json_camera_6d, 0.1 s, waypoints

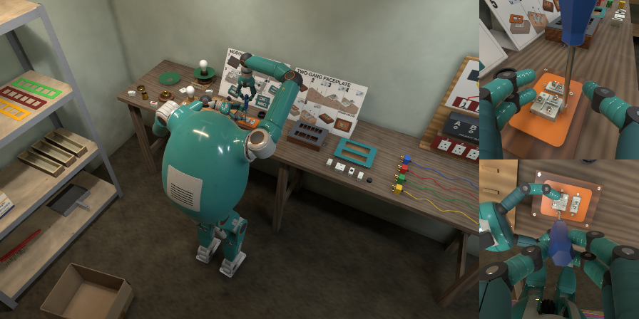R 35 -335 1854, 0 67 75, 97 18 -15, 12, tips 0 -15 145, 12 17 146, -12 12 146. L 27 -259 1956, 94 30 16, -12 73 -67, 50, tips 0 34 145, 12 -33 147, -12 -33 147. Base. Camera 2171, 0 -68 -73
{"right": {"position": [0.035, -0.335, 1.854], "rotation": [0.233, -0.725, 0.648, 0.972, 0.176, -0.153], "gripper": 0.012, "thumb": [0.000, -0.015, 0.145], "index": [0.012, 0.017, 0.146], "middle": [-0.012, 0.012, 0.146]}, "left": {"position": [0.027, -0.259, 1.956], "rotation": [0.321, -0.609, -0.725, -0.117, 0.735, -0.668], "gripper": 0.050, "thumb": [0.000, 0.034, 0.145], "index": [0.012, -0.033, 0.147], "middle": [-0.012, -0.033, 0.147]}, "base": [0.000, 0.000, 0.000]}

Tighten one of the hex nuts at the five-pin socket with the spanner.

{"right": {"position": [0.036, -0.338, 1.852], "rotation": [-0.151, -0.739, 0.656, 0.988, -0.110, 0.104], "gripper": 0.000, "thumb": [0.000, 0.002, 0.137], "index": [0.012, 0.000, 0.139], "middle": [-0.012, 0.003, 0.143]}, "left": {"position": [0.028, -0.259, 1.956], "rotation": [0.309, -0.613, -0.727, -0.117, 0.735, -0.668], "gripper": 0.050, "thumb": [0.000, 0.035, 0.145], "index": [0.012, -0.033, 0.146], "middle": [-0.012, -0.033, 0.146]}, "base": [0.000, 0.000, 0.000]}
